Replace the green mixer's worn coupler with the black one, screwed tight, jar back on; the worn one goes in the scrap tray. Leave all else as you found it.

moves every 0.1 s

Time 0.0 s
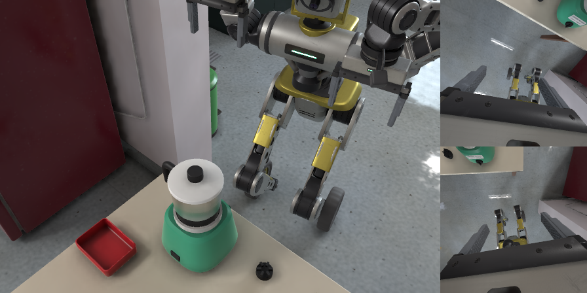C545 R498619457500600500413500549110e491590524 L571632409500600500413500549110e630598444

hold
B504500505
B514500519
B526501537
R500501497 L500501498 B537502553
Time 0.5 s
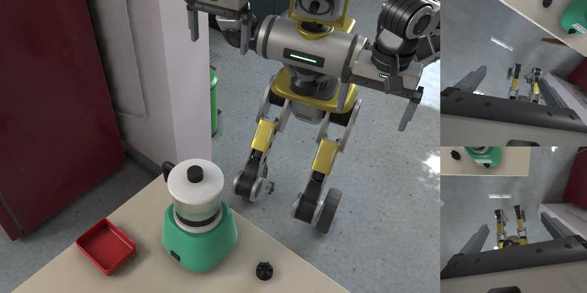C545 R500619445500600500410500543110e489590515 L576632403500600500410500543110e632598443

L501501499 B545502562
B547502565
B544502561
B536502551
B525502535
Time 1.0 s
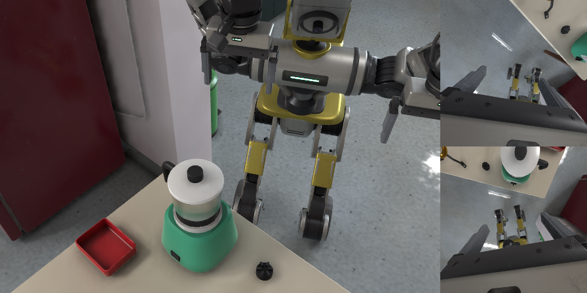C545 R510619411500600500403500522110e484590476 L593633385500600500403500522110e639598437

B512501517
R499499502 L499499501 B503500499
B502500485
R499500501 B506500473
B511500462
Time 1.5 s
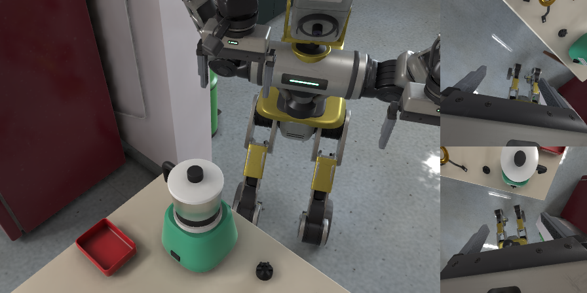C545 R506619410500600500403500526110e483590472 L588632381500600500403500526110e638598432

R499501500 L499500499 B514499452
B516499442
B518499434
B520499428
L499501500 B522498424
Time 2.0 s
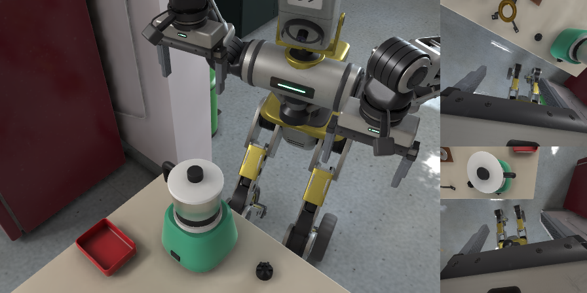C545 R484619416500600500412500548110e477590482 L557632369500600500412500548110e619598408

R499500500 B522498421
B522498421
B522499422
B521499424
B519499429
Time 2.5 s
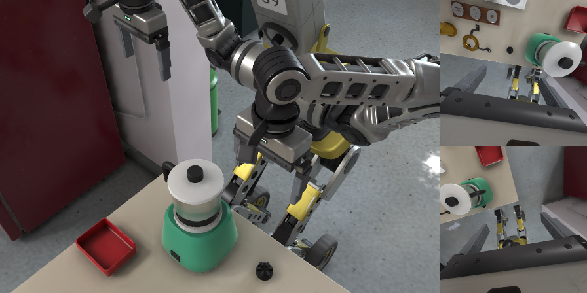C545 R460619431500600500430500571110e472590496 L517633365500600500429500571110e587598384

B517499436
L501499500 B515499444
B513499453
B510499464
B507500475
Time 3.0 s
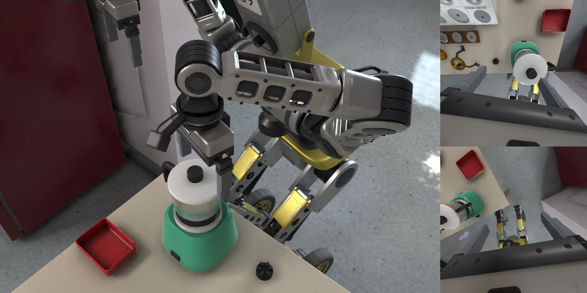C545 R448619443500600500442500582110e471590506 L493632368500600500442500582110e562598374

R501499499 L501500500 B504500487
L502500499
R501500499
hold
hold
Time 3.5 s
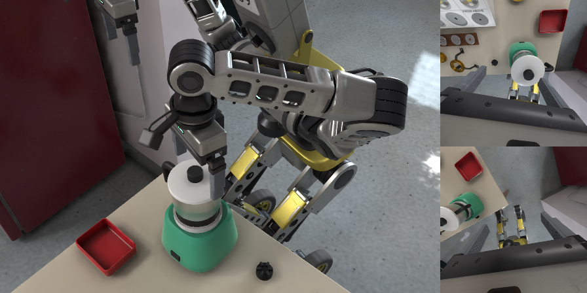C545 R447619444500600500444500583110e471590507 L491632368500600500444500583110e560598373

R500501499500501500495 L501500501
R502507493500507500500e497501497 L507499504500503500500e506503495
R505516485500514500490e494503494 L515497509500507500500e512507490
R508526475500524500500e490506489 L525496514500512500500e519512485
R511533469500531500490e488509483 L533494518500515500500e523514484
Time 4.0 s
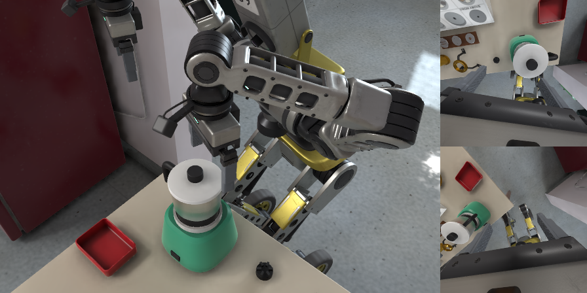C545 R450627436500600500468500595085e469591504 L499631373500600500455500589110e565601370

R512537464500535500500e487510479 L538492521500517500500e525513487
R513538463500537500489e488511475 L540492523500518499500e523513488
R513539463499537500500 L540492523500518499500e522511492
R512539463499537500490e502508470 L536493520501517499500e523505500
R512537464500536500500 L528495516501513499500e521499506
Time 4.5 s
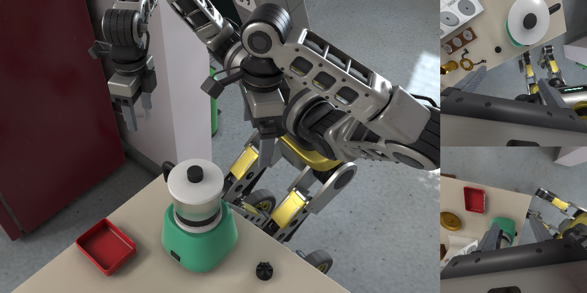C545 R457647417500600500534500594064e466596490 L518627384499600500485500599110e578607365

R511535466500534500496 L519497511501509499500e516497507
R509528473499527500500e504509475 L510498506
R506519481499518500500e497510484 L503499502500501500500
R502509491499509500500e496506493
R501503497e498502498
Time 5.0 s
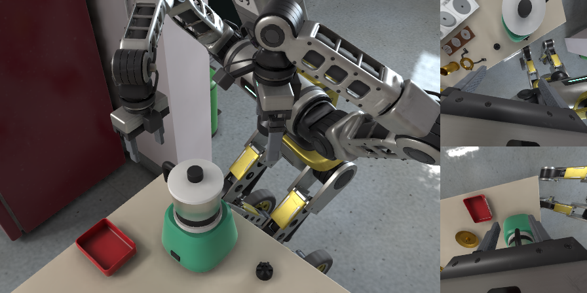C545 R461658406500600500564500576060e468600478 L521627387500600500490500600110e582606367

hold
R500500500500500500500
L500500500
R504505496
R508510492
R511514489
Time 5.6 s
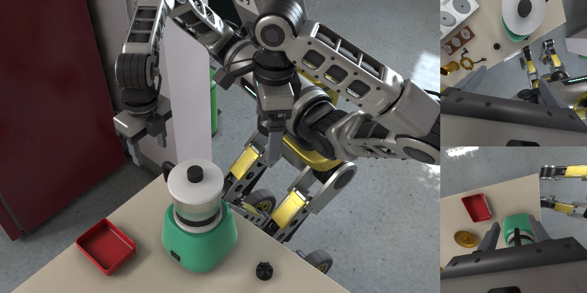C545 R462660405500600500564500576060e468601476 L522627387500600500490500600110e582606367

R512516487
R513517487
R513516487
R511514488
R509512490e497509490
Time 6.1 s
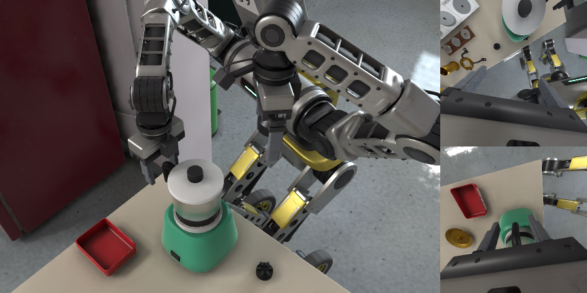C545 R469668398500600500564500576060e470605470 L522627387500600500490500600110e582606367

R505507494e495507494
Re498503498
R500500500
R500500500500499500460
R500500500500499500460
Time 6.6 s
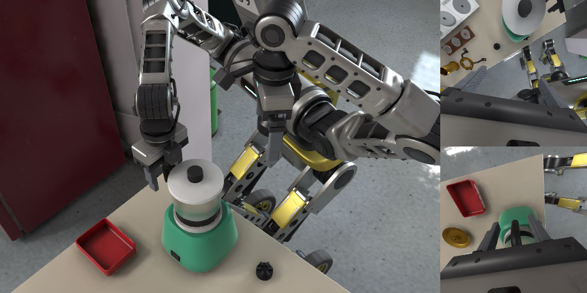C545 R470670397500600500564500577056e469607468 L522627387500600500490500600110e582606367

R500500500500500500460
R500500500500500500475
hold
hold
R500499500
R500494500
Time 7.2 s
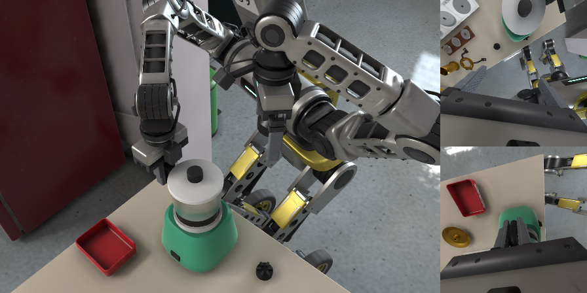C545 R470670397500600500564500577016e469607468 L522627387500600500490500600110e582606367

R500487500
R500481500
R500478500
R501480500
R501484499
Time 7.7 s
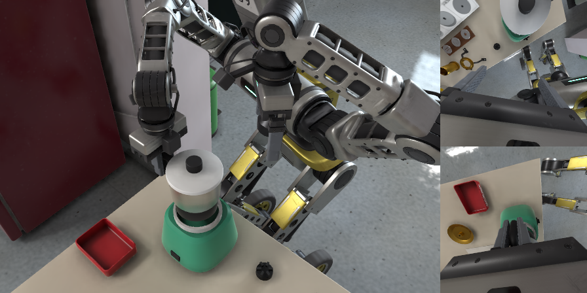C545 R470662397499600501564500577016e470605469 L521627387500600500490500600110e582606367

R501491500
R500496500
hold
hold
R497499508
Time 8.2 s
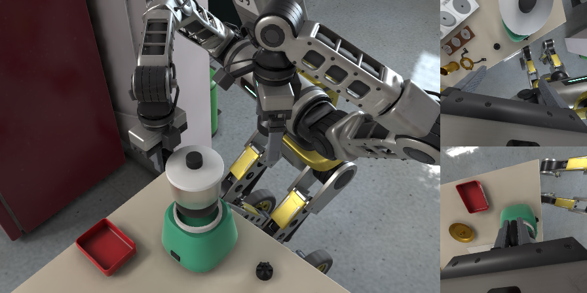C545 R470660397499600501564500577016e471605468 L522627387500600500490500600110e582606367

R494499519
R489498532498501499500
R487498541e487484541 L499500500
R485498547 L493504500e493502496
R485498548 L485509499e485504492
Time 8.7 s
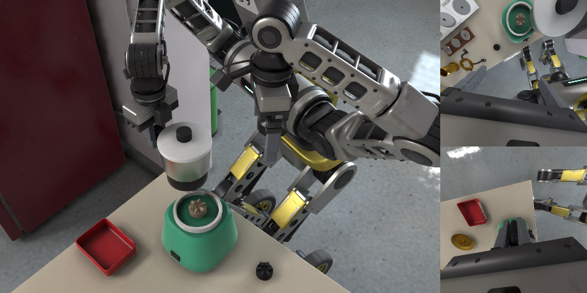C545 R463660417499600499564501577016e465598486 L520628386500600500490500600110e581606367

R484499549 L473516497500498500500e476506489
R484499549e483501547 L465521496e472504491
R485498547e480508546 L460524495500498500500e471501496
R486498543 L459524495500497500500e472499499
R489498534e488510533 L461527496e473500499
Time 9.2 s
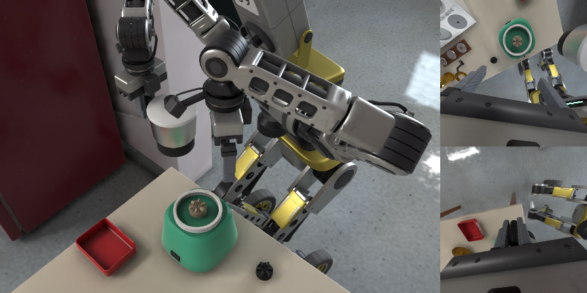C545 R455660441499600499564501577016e457599511 L500639384501600500486500599110e567607363

R492498523500500499500e488512523 L465530496500498501482e476503498
R496499511e491509511 L472534496500497501500e481506497
R499499503e496504503 L479537497500497501461e486508495
R501499500 L487539499500498500500e491509493
L493538499500498500490e495510492
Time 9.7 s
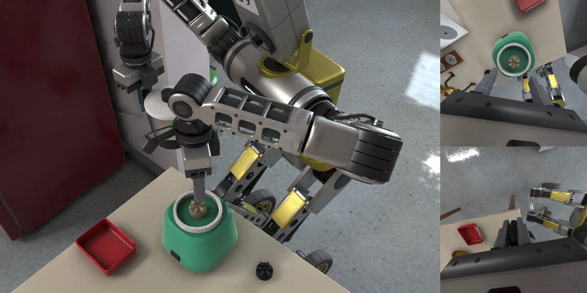C545 R453660445500600500564500577016e453602517 L488659382501600500482500598056e557611361

L497531500500498501500e499509493
L500522500
L501511500
hold
L500500500
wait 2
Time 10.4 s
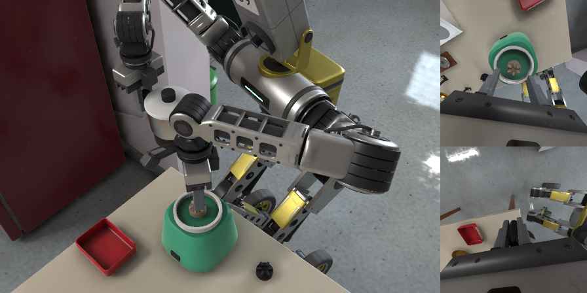C545 R453660445500600500564500577016e453602517 L488666382500600500481500598056e557614358

L500508500500503500500
L500516500500506499500
L500522500500507499500
L500522500500508500500
L500521501500508500500
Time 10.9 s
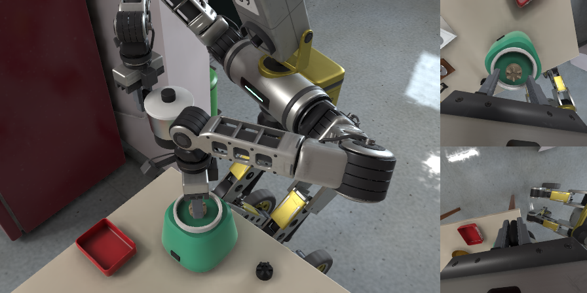C545 R453660445500600500564500577016e453602517 L488675382500600500491500600056e555617356

L500518500500507500500e498505498
L500511500
hold
hold
L500500500500500500460
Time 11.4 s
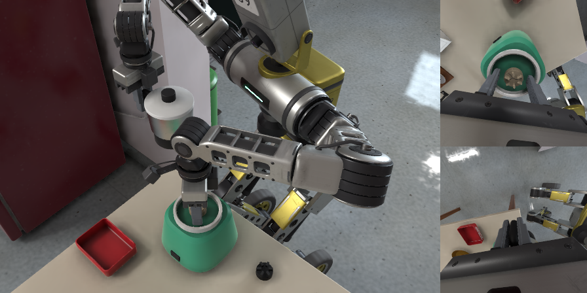C545 R453660445500600500564500577016e453602517 L488680382500600500497500600056e555619356

L500500500500500500460
L500500500500500500461
hold
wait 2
L500500500500477500500
L500500500500453500500e501490506
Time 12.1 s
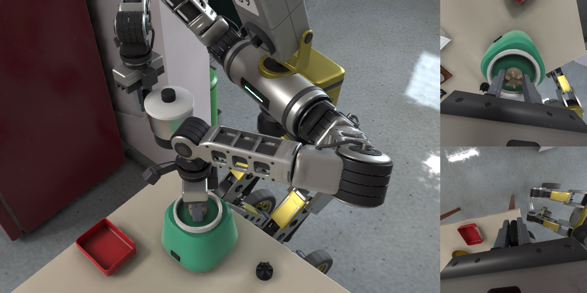C545 R453660445500600500564500577016e453602517 L488680382500600500485500599037e555618356

L500500500500443500500
L500500500500443500500e501486509
L500500500500443500500e500493505
L500500500500443500500
L500500500500443500500e499501500
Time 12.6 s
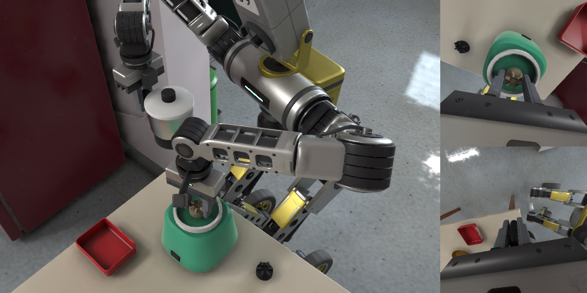C545 R453660445500600500564500577016e453602517 L488680382500600501407500537037e555613359

L500500500500442500500
L500500500500442500500e499502499
L499500500500443499500
L499500500500443500500e499501500
L499500500500443500500e499503498
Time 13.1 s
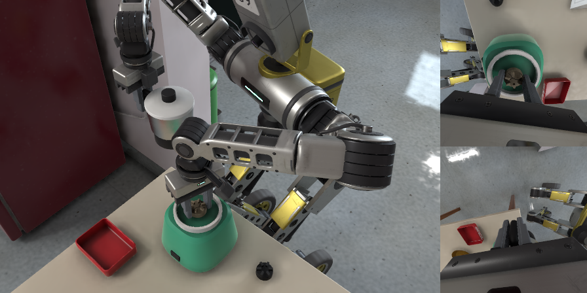C545 R453660445500600500564500577016e453602517 L488680382500600500422500438037e556613359

L500500500500443500500
L499499500500443500500e499499500
L499499500500443499500
L499499500500442500500e499500500
L499499500500442500500
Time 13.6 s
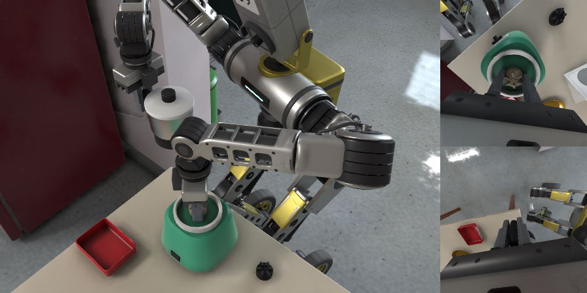C545 R453660445500600500564500577016e453602517 L488680382501600500515500401037e555613359

L499499500500443500500e500503498
L499499500499443500500
L499499500500443500500e500501500
L499499500499443500500e500501500
L499499500499443500500e499502499
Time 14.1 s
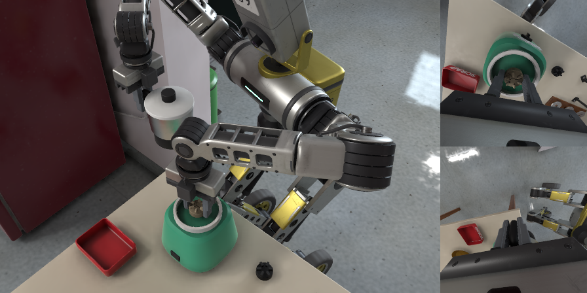C545 R453660445500600500564500577016e453602517 L488679382500600501593500463037e555613359

L499499500500443500500
L499499500500443500500e499499501
L500499500500443499500
L500499500500446499500
L500499500500466499500
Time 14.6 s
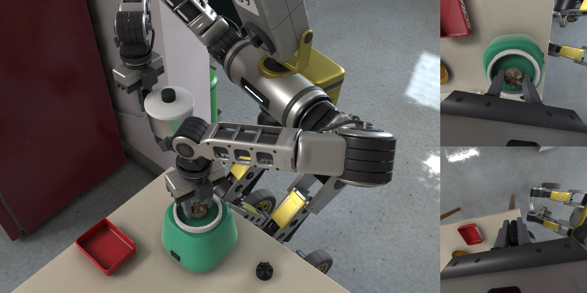C545 R453660445500600500564500577016e453602517 L488679382500600500580500561037e556611361

L500499500500487500500
hold
hold
L499499500500500500511
hold
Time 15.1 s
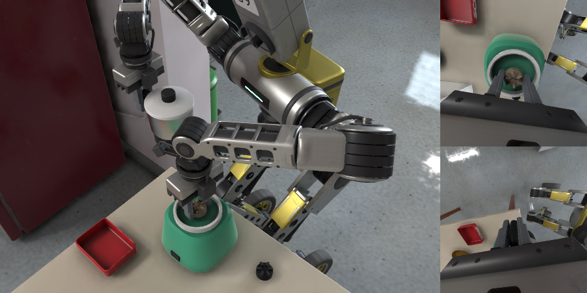C545 R453660445500600500564500577016e453602517 L488679382500600500572500569044e556611361

L500500500
hold
L501500500500504500500
L500500500500523500500
L500500500500545500500
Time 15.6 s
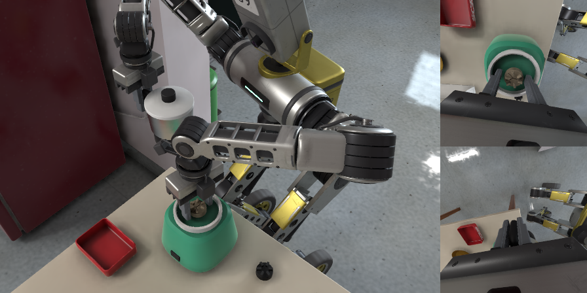C545 R453660445500600500564500577016e453602517 L488679382500600500581500559048e556612360

L500500500500555500500
L500500500500557500500e498511492
L500500500500557500500
L501500500500557500500
L500500500500557500500
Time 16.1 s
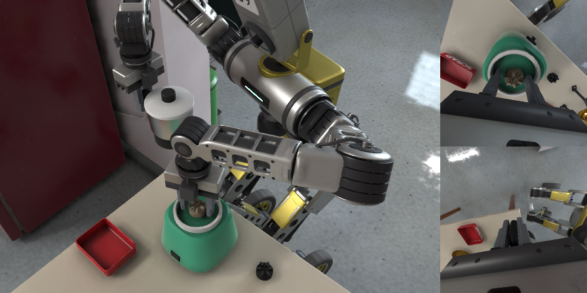C545 R453660445500600500564500577016e453602517 L488679382500600500596500471048e555618356

L500500500500557500500e498510495
L500500500500557500500
L500500500500557500500
L500500500500557500500e498509495
L500500500501557500500
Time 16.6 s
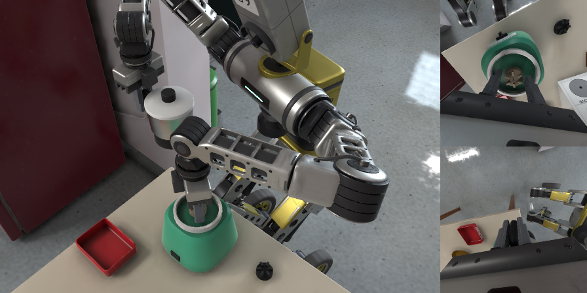C545 R453660445500600500564500577016e453602517 L488679382500600500512500401048e554624353

L501500500501557500500
L500500500500557500500e499507497
L500500500500557500500
L500500501500557500500
L500500500501557500500
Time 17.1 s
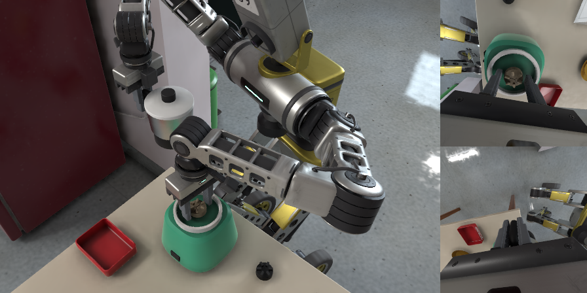C545 R453660445500600500564500577016e453602517 L488679382501600500420500440048e552629351

L500500500500557500500e499507497
L500500500500557500500
L500500500500557500500
L500500500501557500500e498507498
L500500500501557500500
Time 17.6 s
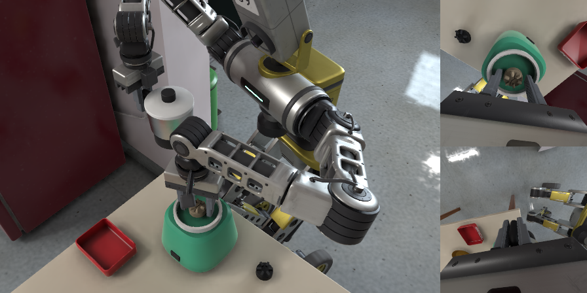C545 R453660445500600500564500577016e453602517 L488679382501600500408500539048e551633349

L500500500500557500500
L500501500500557500500e498507498
L501500500500557500500
L500500500500553500460
L500500500500534500460
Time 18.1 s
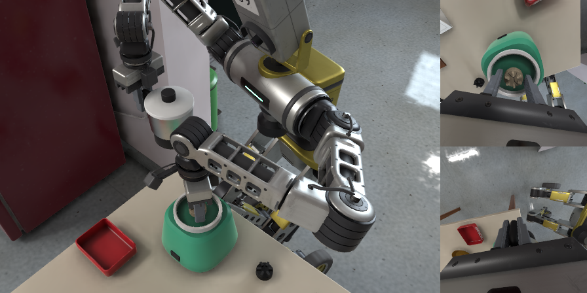C545 R453660445500600500564500577016e453602517 L488679382500600500477500597046e550637348

L500500500500513500463
hold
L500500500500496500500
L500500500500477500500e502494501
L500500500500456500500
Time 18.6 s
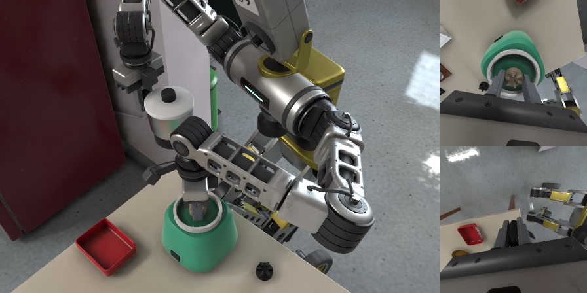C545 R453660445500600500564500577016e453602517 L488679382500600500491500600037e550637348

L500500500500445500500
L500500500500443500500e503492502
L500500500500442500500
L500500500500443500500
L500500500500443500500e502492503
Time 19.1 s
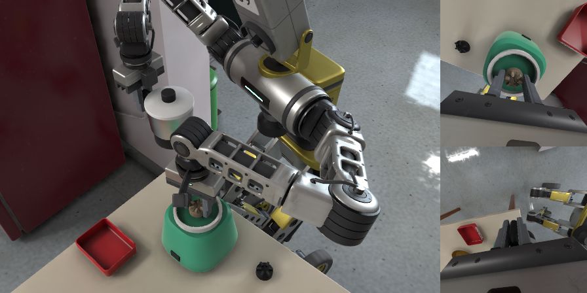C545 R453660445500600500564500577016e453602517 L488679382500600500411500546037e552633349

L500500500500443500500
L500500500500443500500
L500500500500443499500e500490504
L499500500500443499500
L499500500500442500500
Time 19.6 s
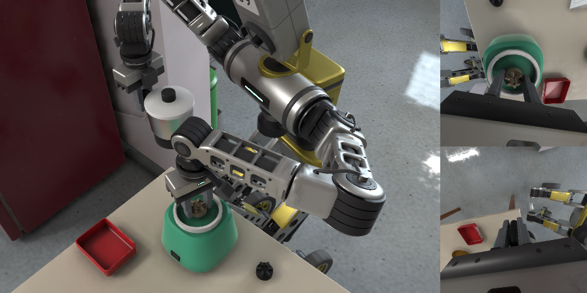C545 R453660445500600500564500577016e453602517 L488679382500600500421500438037e553629351

L499500500500442500500
L499500500500443499500e501489505
L499500500500443499500
L499500500500443500500
L499500500500443500500
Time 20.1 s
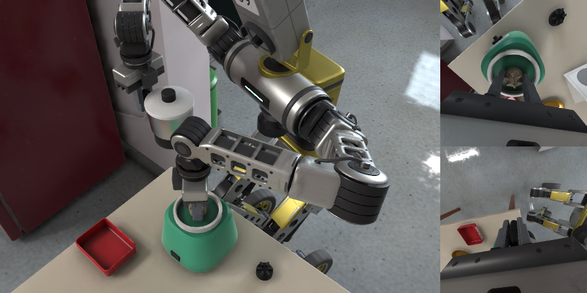C545 R453660445500600500564500577016e453602517 L488679382500600500515500401037e554624353

L499500500500443500500e501488506
L499500500499443500500
L499500500499443500500
L499500500500443500500
L499500500500443500500e501487508
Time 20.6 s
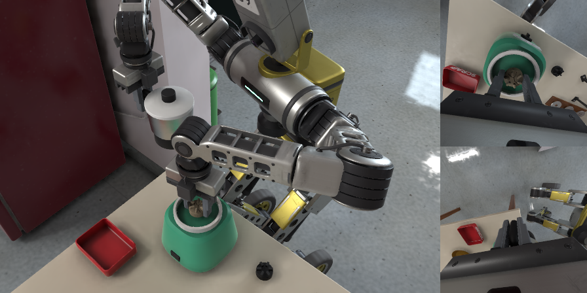C545 R453660445500600500564500577016e453602517 L488679382500600501593500463037e555619355

L499500499499442499500
L499500499499442499500
L500500499500443500500
L500500500500447500500e501486511
L500500500500466499500
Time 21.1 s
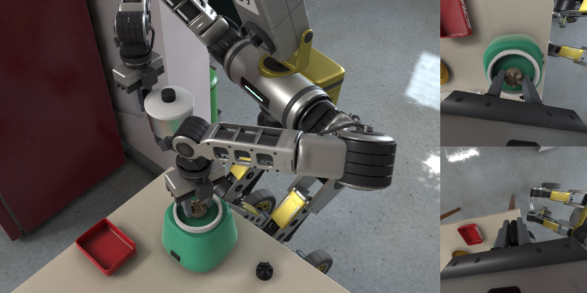C545 R453660445500600500564500577016e453602517 L488679382500600501580500561037e556612360

hold
L500500500500498499500
hold
hold
L500500500500500500511
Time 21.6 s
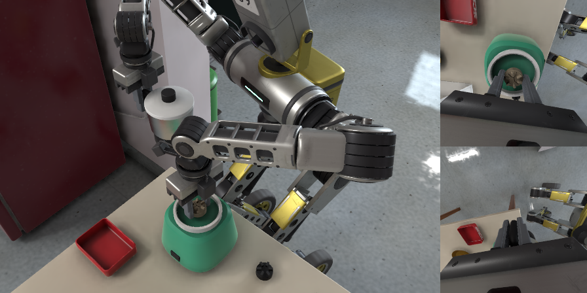C545 R453660445500600500564500577016e453602517 L488679382500600500572500569036e556611361

hold
hold
hold
L500500500500504499500
L500500500500523500500
L500500500500545500500
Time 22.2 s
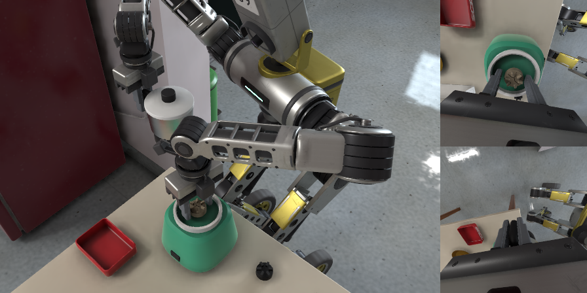C545 R453660445500600500564500577016e453602517 L488679382500600500581500559048e555612360

L501500500500555500500
L500500499500557500500
L500500500500557500500e499511493
L500500500500557500500
L500500500500557500500
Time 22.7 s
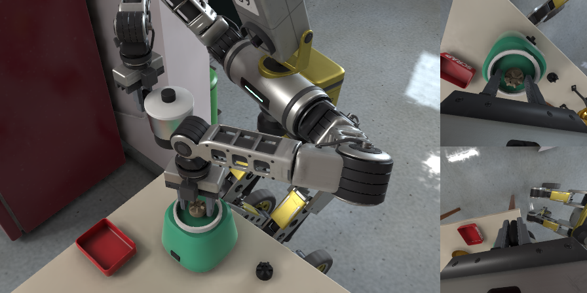C545 R453660445500600500564500577016e453602517 L488679382501600500592499461048e555618356

L500500500501557500500e499510494
L500500500501557500500
L500500500500557500500
L500500500500557500500
L500500500500557501500e499508496
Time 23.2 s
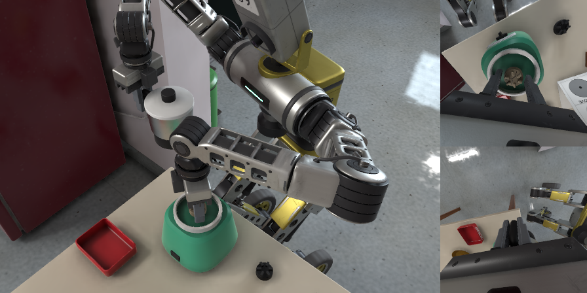C545 R453660445500600500564500577016e453602517 L488679382501600500512500401048e553625352

L500500500501557501500
L500500500500557500500
L500500500500557500500e498508497
L500500501500557500500
L501500500500557500500
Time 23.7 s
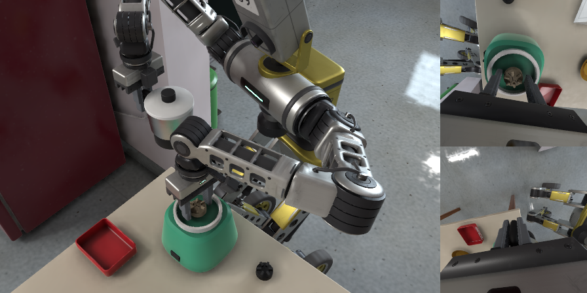C545 R453660445500600500564500577016e453602517 L488679382500600500420500440048e553629351

L500500500500557500500e498508497
L500500500501557500500
L500500500500557500500
L500500500500557500500e498506498
L500500500500557500500
